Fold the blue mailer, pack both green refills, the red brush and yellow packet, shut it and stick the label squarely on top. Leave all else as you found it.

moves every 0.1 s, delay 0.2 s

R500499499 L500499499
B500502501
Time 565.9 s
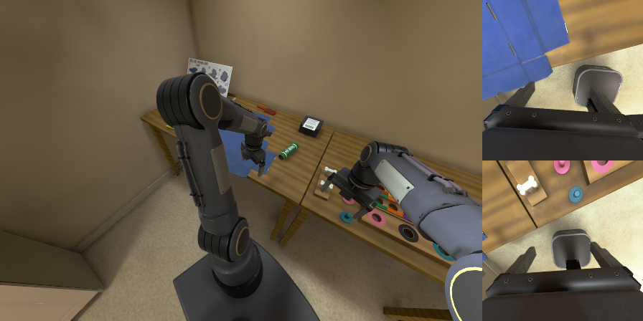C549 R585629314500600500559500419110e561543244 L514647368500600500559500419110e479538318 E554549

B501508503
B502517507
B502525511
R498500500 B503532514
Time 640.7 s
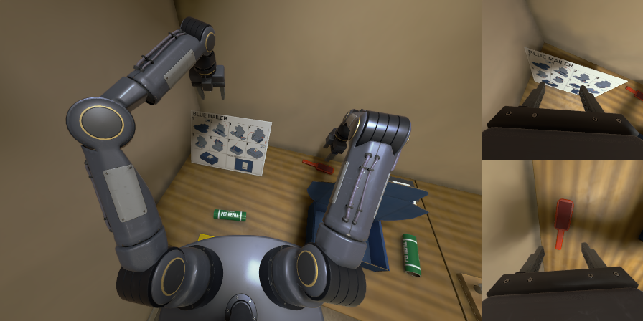C553 R612663380495600506474504404075e579567318 L474590396500594534600500500068e435553309 E500553

R502504498
hold
R499499499
hold
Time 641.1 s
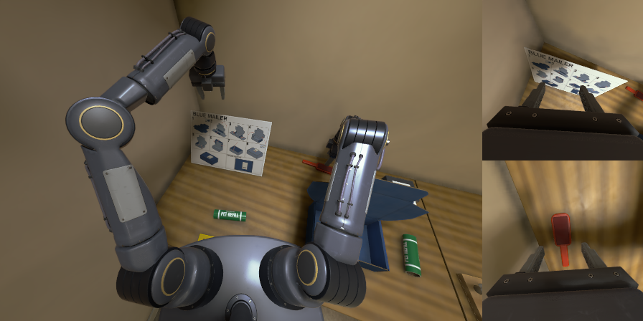C553 R617672380500600500455500411075e579575323 L474590396500594534600500500068e435553309 E500553

hold
L499499499
R499498499
L499499499
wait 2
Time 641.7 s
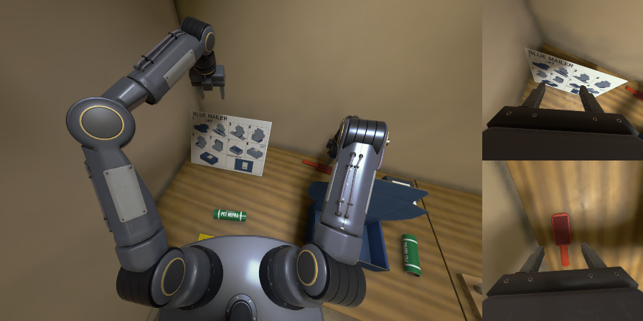C553 R617671380500600500455500411075e579574323 L474590396500594534600500500068e435553309 E500553

R497514501498499495497
R494529503495499491500
R495540503495499491500
R499542500497499494500
R501533498499499497500
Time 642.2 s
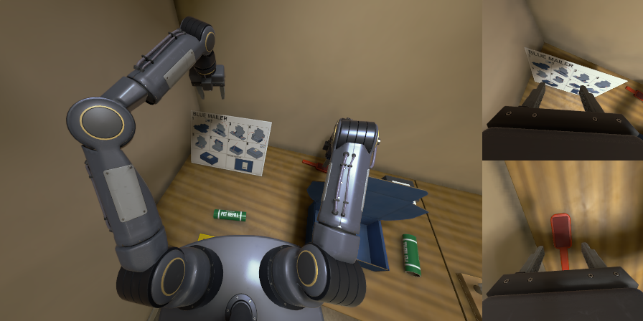C553 R616678381506600496456500410075e575579326 L474590396500594534600500500068e435553309 E500553

R502517499501500499497
R501506499
R499501499500500500497
hold
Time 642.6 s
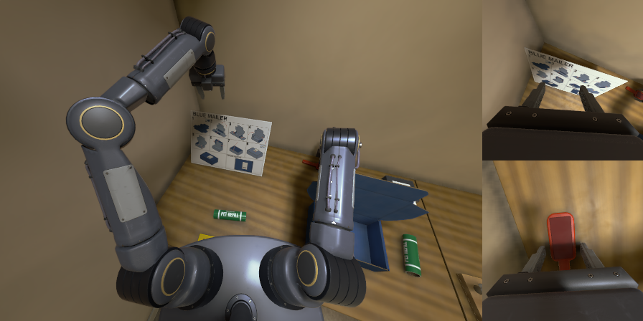C553 R616692381512599494457500410069e574588330 L474590396500594534600500500068e435553309 E500553

R499499499500500499497
hold
R500499499500500500497
hold
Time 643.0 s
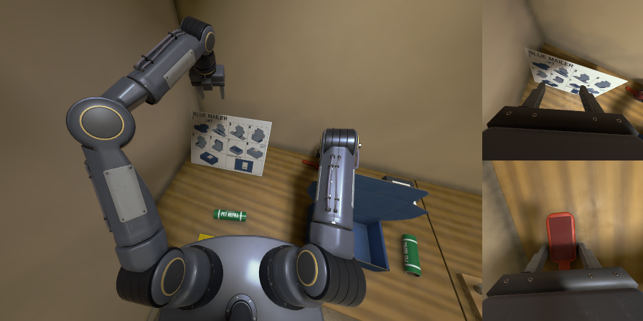C553 R616693381513599494456500410063e573589331 L474590396500594534600500500068e435553309 E500553

R500499499500500500497
hold
R499499499501500500497
hold
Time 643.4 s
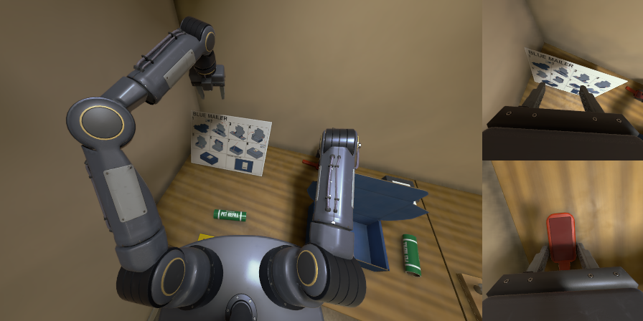C553 R616693381513599494456500410057e574589331 L474590396500594534600500500068e435553309 E500553

R499498499500500500497
hold
R500498499500500500497
R500498499
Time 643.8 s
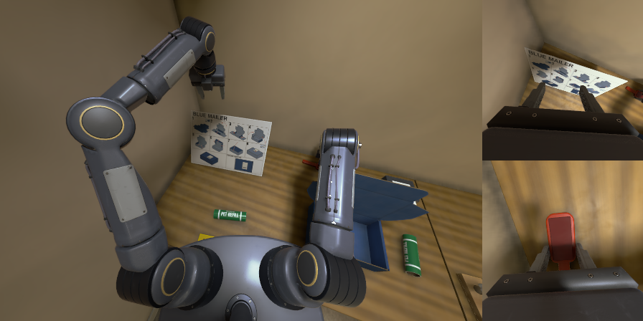C553 R616693381513599494456500410051e573589331 L474590396500594534600500500068e435553309 E500553

hold
R499495499
R499489499
R499478499500500499500
R499465499500500498500
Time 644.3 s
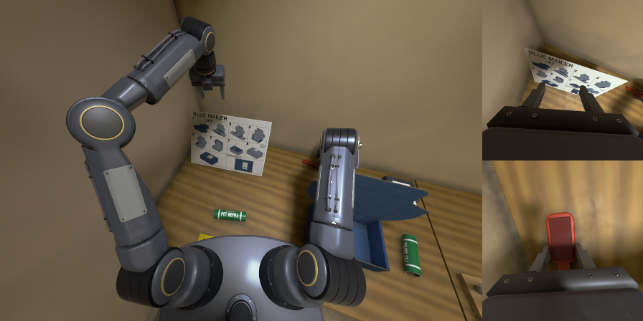C553 R616692381512599494456500410050e573588330 L474590396500594534600500500068e435553309 E500553

R496453498500500496500
R492446496500500495500
R489442495500500496500
R489440495500500497500
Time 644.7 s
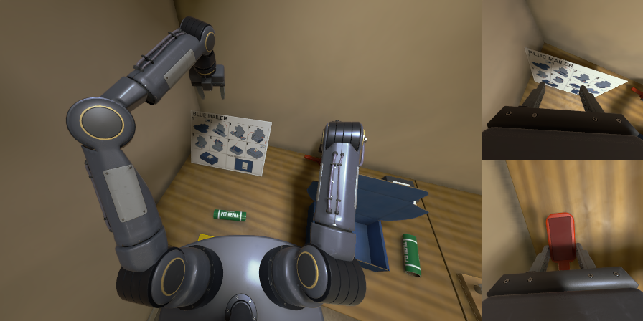C553 R616678381516599494456502410050e570579327 L474590396500594534600500500068e435553309 E500553

R488442495
R488441496
R488440497500500502500
R488441498500500504500
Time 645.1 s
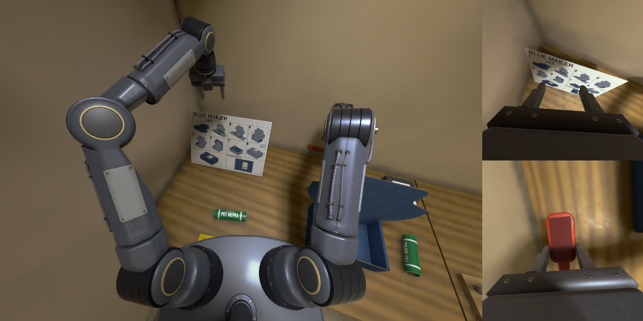C553 R611653379520598495457504410050e563563320 L474590396500594534600500500068e435553309 E500553

R490447498499500504500
R491458499499500504500
R494472499500500504500
R497486498500500502500
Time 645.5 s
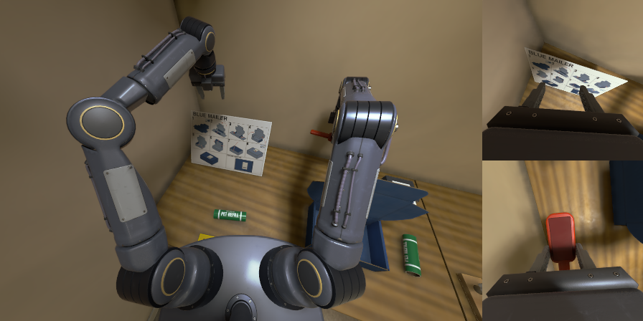C553 R606628378516599495457502410050e563554312 L474590396500594534600500500068e435553309 E500553

hold
hold
hold
hold
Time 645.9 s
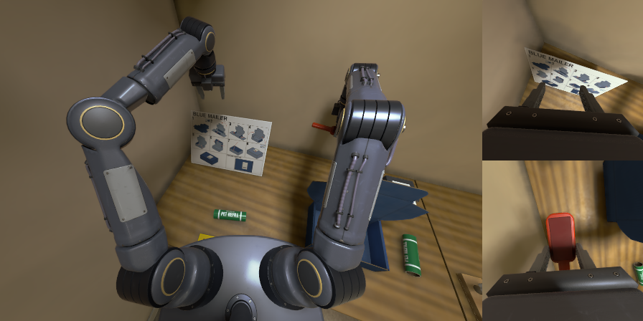C553 R604621378513599494457500410050e564553311 L474590396500594534600500500068e435553309 E500553

hold
B497496498
B492489494
B486481489
B481474484
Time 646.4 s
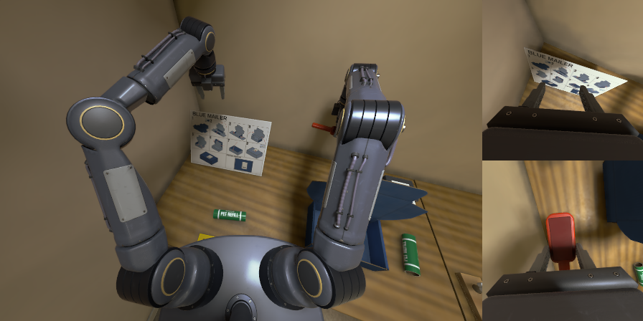C553 R605621378513599494457500410050e564553311 L474591396500594534600500500068e435553309 E500553

B475467480
B470460477
B466455474
B464452472
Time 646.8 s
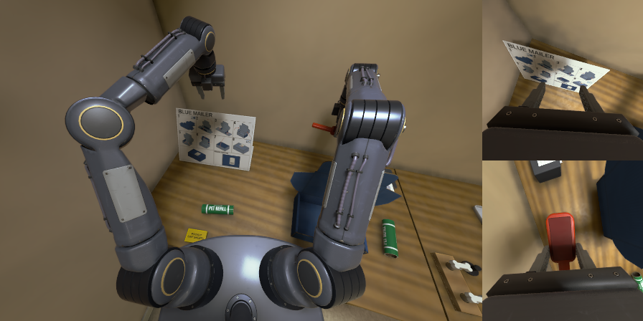C553 R605621378513599494457500410050e561553312 L474590395500594534600500500068e433553309 E500553

L499500500 B461448469
B459446468
B458445467
B459446467
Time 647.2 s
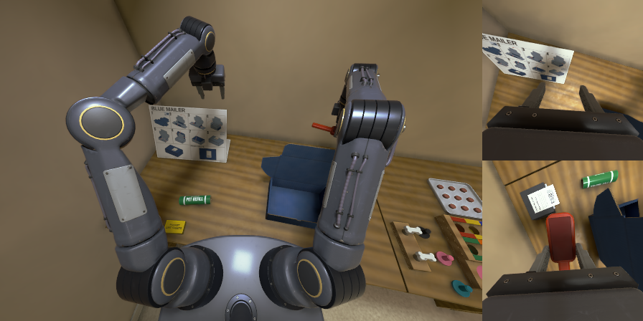C553 R605621378513599494457500410050e560553313 L474590396500594534600500500068e431553310 E500553

B461449469
B463452471
B467457475
B471461477
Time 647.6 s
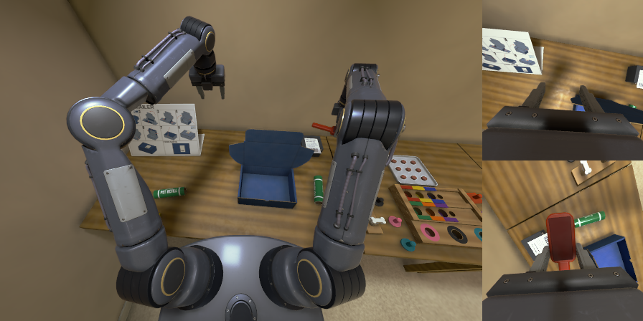C553 R604621378512599494457500410050e560553313 L473590396500594534600500500068e431553311 E500553

B476467481
B481474484
B487482489
B493490494
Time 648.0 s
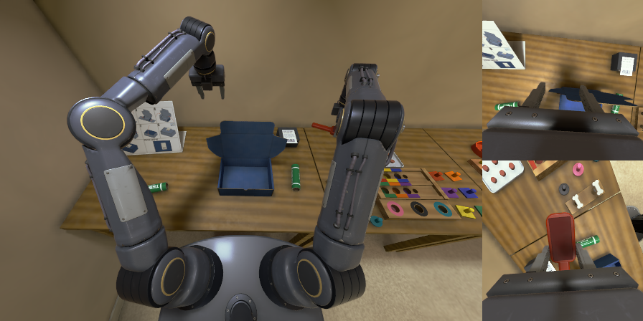C553 R604621379512599494457500410050e561553313 L473590396500594534600500500068e433553310 E500553

hold
hold
hold
hold
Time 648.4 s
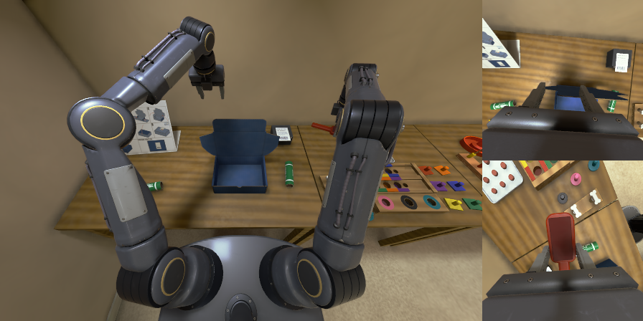C553 R604621379513599494457500410050e563553311 L473590396500594534600500500068e435553310 E500553

L501498497500500500500
hold
L499500499
hold
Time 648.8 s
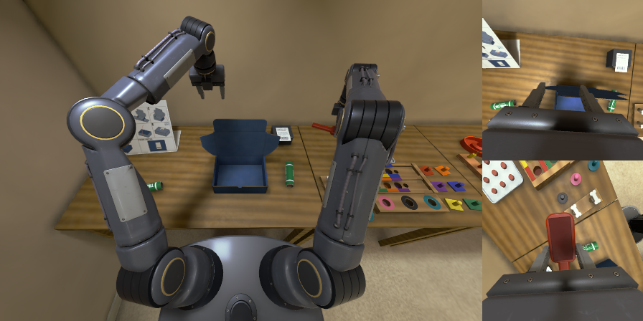C553 R605621378513599494457500410050e564553311 L474590396500594534600500500068e435553309 E500553

hold
hold
R486505494501493502500 L489505491499498499497
R470512489501485505500 L477512482498495499500
R454517482502478507500 L464518474497491498500
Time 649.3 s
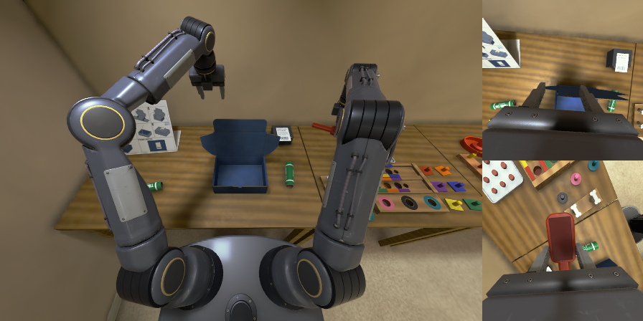C553 R604621378512599494458500409050e564553311 L473591396500594534600500500068e435553309 E500553

R445522479503474508500 L458525470495488497500
R441524478503472507500 L455529469494486495500
R441525480503472505500 L456531470493485495500
R439526481503473504500 L455533471493483494500
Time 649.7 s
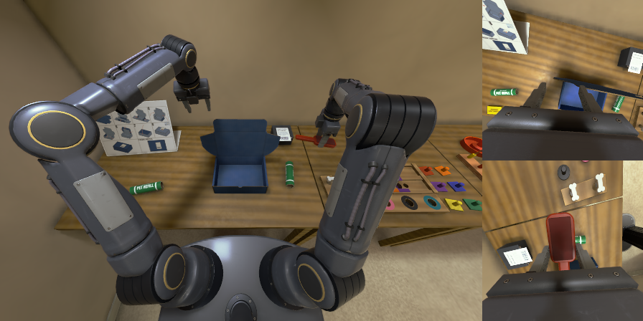C553 R584630371503600500491501400050e561545301 L458600385499596528599497515065e424549300 E500553

R441524482504475503500 L457532472493482494500
R440524483504475502500 L456533473493481494500e482500482
R441523486503476501500 L458533474494480494500e483502485
R439524489503476499500 L456535475494477493500
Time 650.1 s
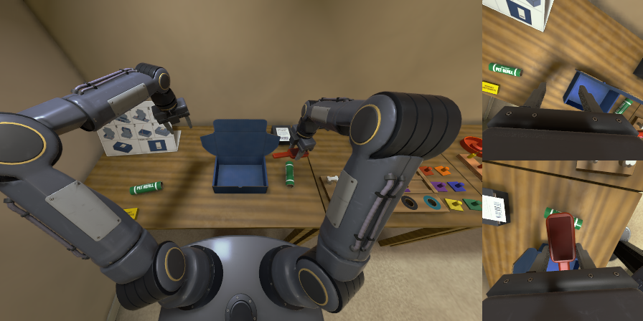C553 R558641363497600506531506405050e558540294 L439615373501598518591491541065e415546289 E500553

R439523492503476498500 L456535476494476494500
R440522496503478496500 L457534477494476495500
R440523500503478495500 L457535478494474495500
R441522506502479494500 L457535479495473496500
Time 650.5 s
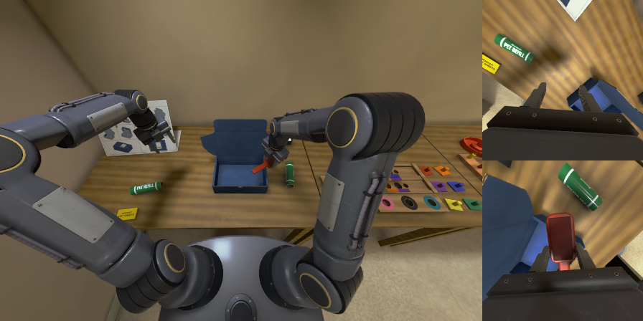C553 R531652359497600509563509423050e550541296 L419630362506599511570488570065e409547282 E500553

R446523511501480493500 L457535479495472497500
R459523514501484493500 L457536480495470499500
R474521514501488495500 L457537481495469501500
R489512508501494497500 L459538482496469502500
